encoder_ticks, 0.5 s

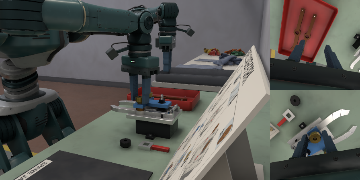R joints 89 21 -93 92 -91 87 6, 464 -46 105, -1 0 -100, -91 42 1, 37. L joints 96 52 -93 103 -86 91 -121, 460 242 152, 0 0 -100, 14 -99 0, 51. Torso joints 425. Base. Camera 727 -672 294, -40 89 -24, 91 40 -2
3061,2287,990,3090,1016,3035,2112,37,3135,2643,993,3221,1065,3081,666,51,425,0,0,2048

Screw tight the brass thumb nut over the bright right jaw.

3061,2286,986,3089,1016,3032,1341,37,3132,2643,991,3221,1063,3078,666,51,427,0,0,2048
